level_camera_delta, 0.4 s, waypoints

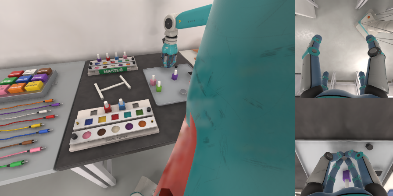R 117 337 613, -1 100 0, 85 1 -52, 9, tips 0 -10 124, 12 0 123, 0 13 124, -11 0 123. L -458 -150 -327, 0 100 0, 50 0 87, 126, tips 0 73 123, 73 0 123, 0 -73 123, -73 0 123. Base. Head -60 45. Camera 377, 0 71 71, 100 0 0

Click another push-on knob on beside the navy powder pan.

R450472444500500500491t500513493i483500490m500481489r515500491 L500500500 B500500500
